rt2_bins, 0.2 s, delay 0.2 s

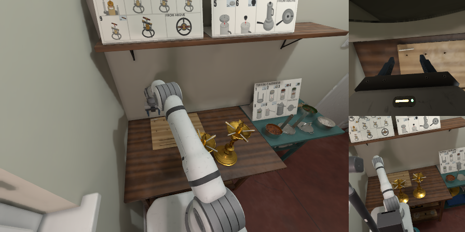R 774 145 94, 15 0 -99, 1 -100 0, 70. Base. Camera 4 135 823, 69 -14 -71, -19 -98 0

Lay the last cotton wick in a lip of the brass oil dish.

0 129 128 126 129 128 128 93 128 128 128
